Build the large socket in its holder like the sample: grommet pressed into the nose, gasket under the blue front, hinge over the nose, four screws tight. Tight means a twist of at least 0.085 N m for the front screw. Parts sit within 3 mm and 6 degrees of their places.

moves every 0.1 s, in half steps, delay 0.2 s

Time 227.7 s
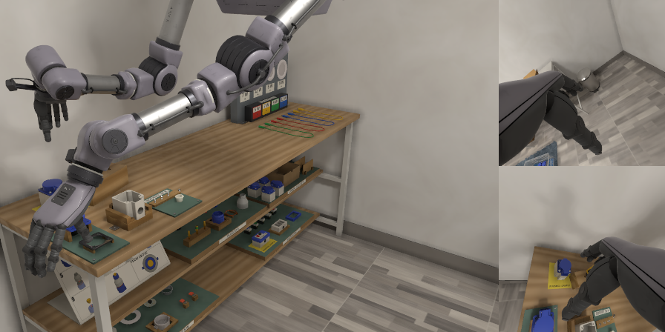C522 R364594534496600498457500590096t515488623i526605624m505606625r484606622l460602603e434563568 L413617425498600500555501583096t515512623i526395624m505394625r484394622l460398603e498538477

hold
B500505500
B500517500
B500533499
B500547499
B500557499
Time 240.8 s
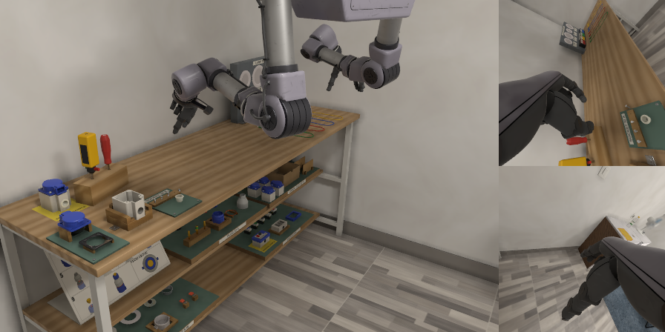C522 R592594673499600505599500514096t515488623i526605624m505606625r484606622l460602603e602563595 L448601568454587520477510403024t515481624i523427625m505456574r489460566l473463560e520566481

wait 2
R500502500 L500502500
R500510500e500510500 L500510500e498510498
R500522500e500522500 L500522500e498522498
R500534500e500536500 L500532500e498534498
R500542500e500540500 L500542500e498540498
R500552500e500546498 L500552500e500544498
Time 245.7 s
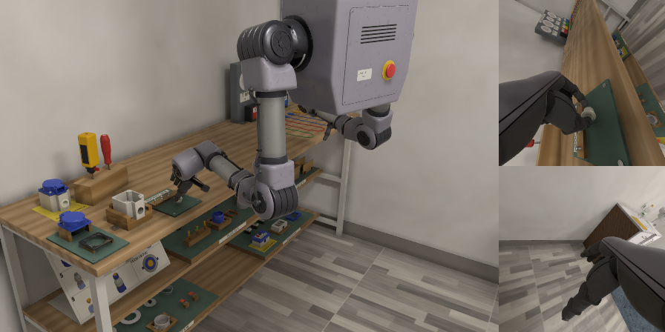C522 R592645673499600505599500514096t515488623i526605624m505606625r484606622l460602603e603614595 L444660571454587520477510403009t515471625i522438626m505456574r489460566l473463560e516618483

Lm500500498r500500498l500500498
Li500503498m500500497r500500497
Lt501497499l500499498
Lm500500498
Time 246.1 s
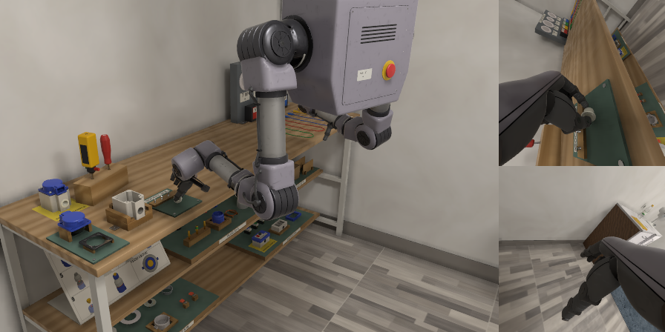C522 R592645673499600505599500514096t515488623i526605624m505606625r484606622l460602603e603614595 L444660571454587520477510403007t514471624i521441625m505456573r489460565l473463558e516618483

hold
Lt500499500i500501500
Lt500501500i500501500m500500501l500501501
Li500499500
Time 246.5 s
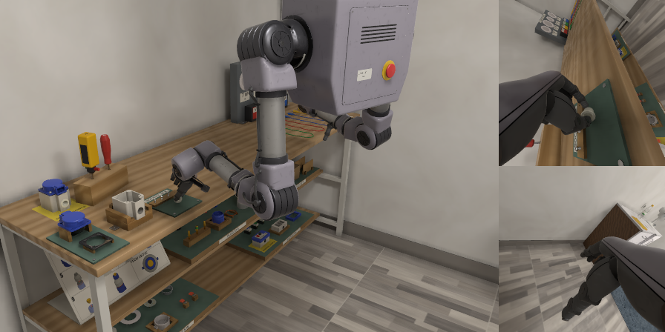C522 R592645673499600505599500514096t515488623i526605624m505606625r484606622l460602603e603614595 L444660571454587520477510403007t515470624i522441625m505456571r489460563l473462557e516618483

Lt500501500
Lt500501500i500498500
Lt500502500i500498500
Lt500505500i500495500
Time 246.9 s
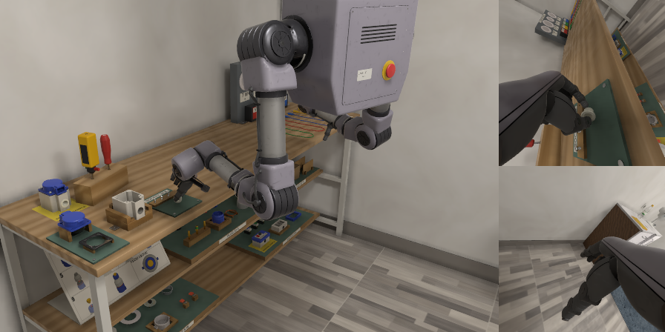C522 R592645673499600505599500514096t515488623i526605624m505606625r484606622l460602603e603614595 L444660571454587520477510403009t514471624i522440625m505456572r489460563l473463558e516618483

Lt500508500i501490500m500500501r500500502l500500501
Lt500508500i501489500m500500502
Lt501505500r500500502l500500501
Ll500500501
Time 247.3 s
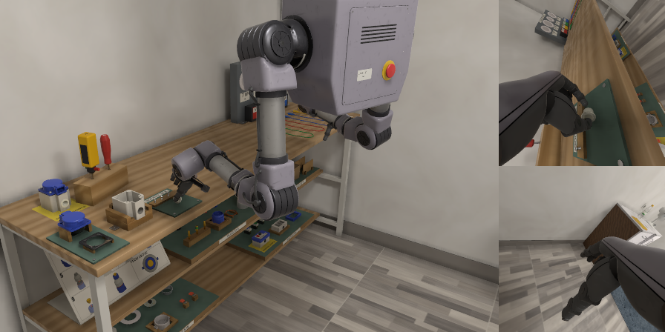C522 R592645673499600505599500514096t515488623i526605624m505606625r484606622l460602603e603614595 L444660571454587520477510403018t514477624i522432625m505456572r489460564l473463558e516618483

Lm500500501r500500501
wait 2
L502492498
L506480496
L510472495
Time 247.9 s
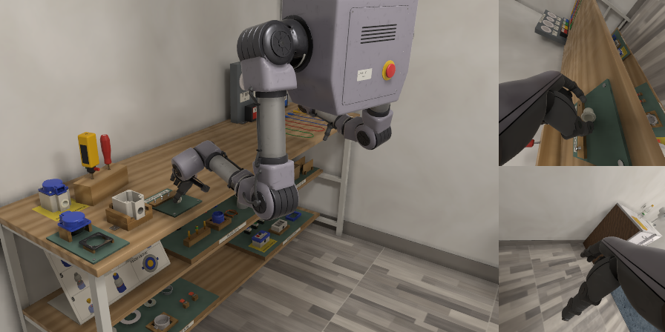C522 R592645673499600505599500514096t515488623i526605624m505606625r484606622l460602603e603614595 L444660571454587520477510403025t515481624i523427625m505456574r489460566l473463559e516618483

L512470495
L510478497
L504488498
hold
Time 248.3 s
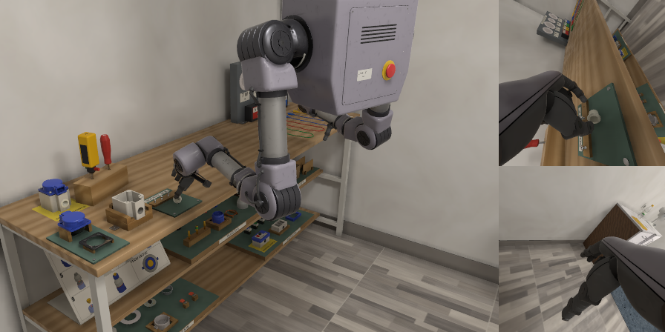C522 R592645673499600505599500514096t515488623i526605624m505606625r484606622l460602603e603614595 L446655570454587520477510403025t515481624i523427625m505456574r489460566l473463559e518617482

hold
hold
hold
L498500500503488490500
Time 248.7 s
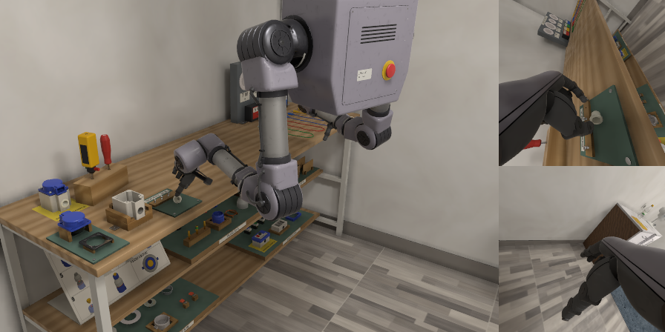C522 R592645673499600505599500514096t515488623i526605624m505606625r484606622l460602603e603614595 L446654570454587520477510403025t515481624i523427625m505456574r489460566l473463559e518617482

L496498498504474480500
L492498495506460468500
L492498493509450461500
L491498489511442457500
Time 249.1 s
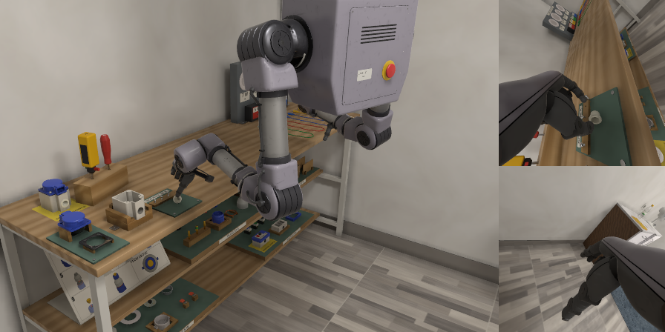C522 R592645673499600505599500514096t515488623i526605624m505606625r484606622l460602603e603614595 L446654569463591516494515401025t515481624i523427625m505456574r489460566l473463559e518617483

L491498489511440457500
L491500489513438457500
L489500489515436457500
L489500487519436459500
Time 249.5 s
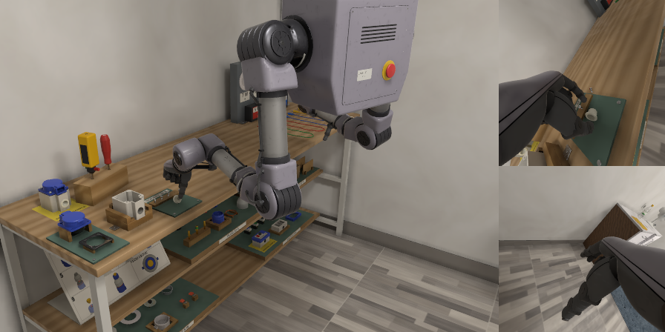C522 R592645673499600505599500514096t515488623i526605624m505606625r484606622l460602603e603614595 L445654567486598513539518410025t515481624i523427625m505456574r489460566l473463559e518618484

L491500485521436461500
L493502485523434464500
L495502486523436466500
L495502486525438468500
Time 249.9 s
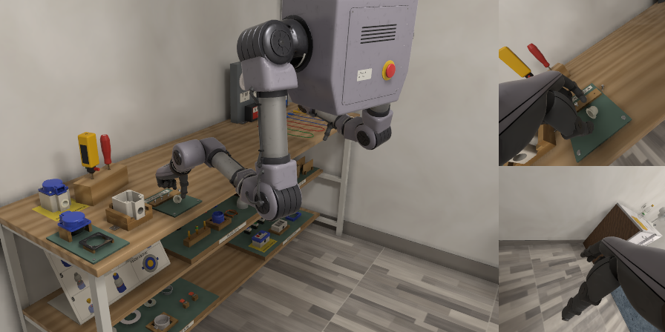C522 R592645673499600505599500514096t515488623i526605624m505606625r484606622l460602603e603614595 L444654565505597526579512439025t515481624i523427625m505456574r489460566l473463559e519617482

L495502484524438470500
L495502486524444474500
L497502490522450478500
L499502492517462483500
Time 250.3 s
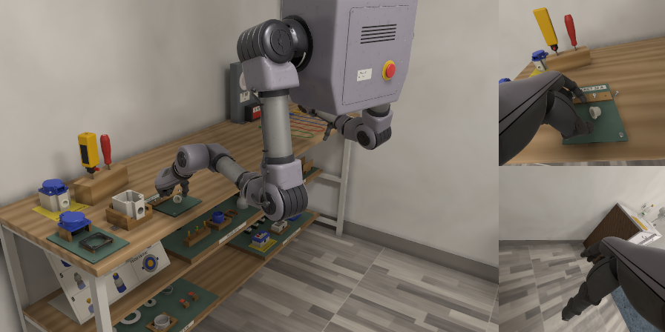C522 R592645673499600505599500514096t515488623i526605624m505606625r484606622l460602603e603614595 L443654563510589545598500478025t515481624i523427625m505456574r489460566l473463559e522616480

L498502494513474489500
L498500496506486494500
hold
hold
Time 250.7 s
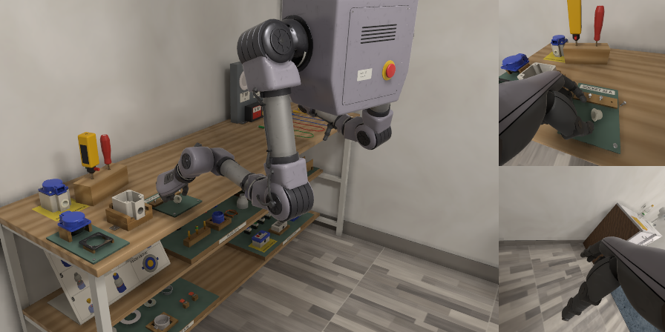C522 R592645673499600505599500514096t515488623i526605624m505606625r484606622l460602603e603614595 L443654562508583555600492498025t515481624i523427625m505456574r489460566l473463559e525616480

hold
hold
L499512508
L499522516t500489498i499509498m500500499r500500499l500500499
L498530522t500499500i500501500m500500501r500500501l500500501
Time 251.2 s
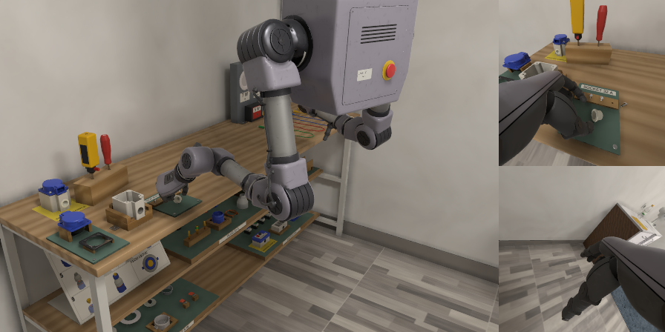C522 R592645673499600505599500514096t515488623i526605624m505606625r484606622l460602603e603614595 L442655562508583555600492498025t515481624i523427625m505456574r489460566l473463559e525616481

L500530522t500493499i499506499m500500499r500500499l500499500
L501528518t500503501i500497501m500500501r500500501l500500501
L501522514
L501512508
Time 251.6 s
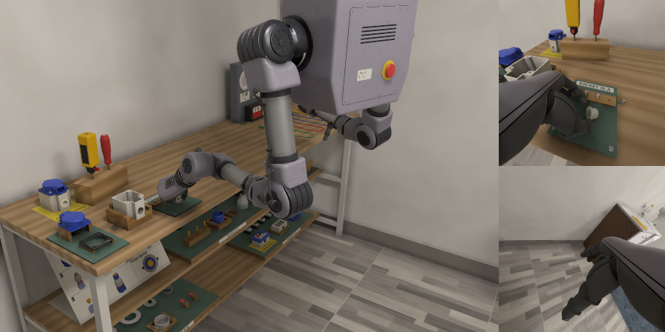C522 R592645673499600505599500514096t515488623i526605624m505606625r484606622l460602603e603614595 L442661566508583555600492498016t515475624i522432625m505456574r489460566l473462559e525617485

hold
L500500500t500501500
hold
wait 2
Lt500497500i500503500
